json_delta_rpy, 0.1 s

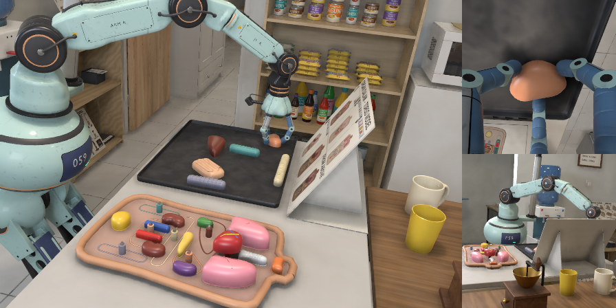R 536 355 22, -1 0 -100, 42 91 0, 47, tips 0 -31 147, 27 16 146, -28 16 147. Base. Camera 677 -970 582, -18 88 -43, 97 24 8

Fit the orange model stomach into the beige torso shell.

{"arm": {"grip": 0.23}}
